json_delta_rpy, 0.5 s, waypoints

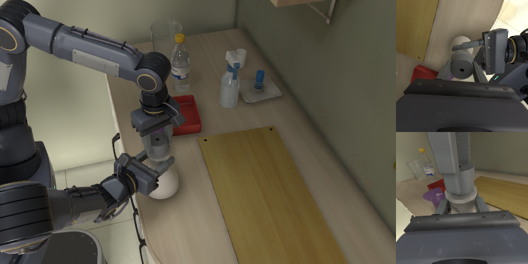R 496 16 120, 68 71 -17, 72 -69 0, 54. L 491 9 177, 0 0 -100, -88 -48 0, 49. Base. Camera 490 -688 918, 10 70 -71, 99 -13 2

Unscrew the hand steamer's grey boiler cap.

{"right": {"position": {"x": 0.7, "y": 0.1, "z": -1.5}, "rotation": {"roll": -0.4, "pitch": 0.4, "yaw": -0.3}, "grip": 0.40}, "left": {"position": {"x": 0.5, "y": 1.0, "z": -0.5}, "rotation": {"roll": 0.1, "pitch": -0.3, "yaw": -1.2}, "grip": 0.56}, "base": {"forward": 0.4, "left": 0.1, "turn_left": -0.1}}
